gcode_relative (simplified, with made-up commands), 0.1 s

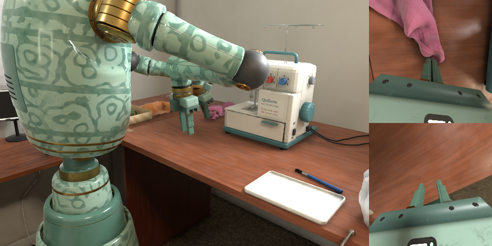R 330 -135 83, 14 -2 -99, -11 -99 1, 30. L 625 112 23, 35 -3 -94, -9 -100 0, 2. Base. Camera -243 -908 416, 56 77 -31, 81 -59 0

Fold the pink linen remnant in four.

T2 G91 G1 X0.0 Y1.1 Z-0.1 A0.0 B0.0 C0.0 S3.7
